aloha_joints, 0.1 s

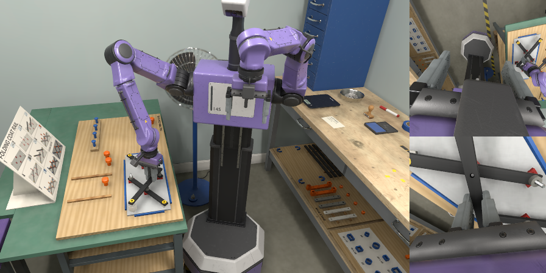R joints 145 40 -4 135 82 33 64, 331 -309 80, 1 0 -100, -22 -98 0, 19. L joints 152 -2 32 56 29 -122 70, 520 76 529, 0 0 -100, 0 -100 0, 94. Torso joints 821. Base. Camera 1370 92 1001, -83 -14 -54, -17 99 2
[2.652, -0.031, 0.562, 0.982, 0.502, -2.129, 1.218, 1.00, 2.530, 0.697, -0.069, 2.356, 1.438, 0.584, 1.116, 0.20, 0.821, 0.000, 0.000, 0.000]

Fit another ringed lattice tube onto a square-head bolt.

[2.647, -0.035, 0.562, 0.973, 0.505, -2.134, 1.221, 1.00, 2.469, 0.700, -0.052, 2.329, 1.400, 0.566, 1.155, 0.00, 0.821, 0.000, 0.000, 0.000]
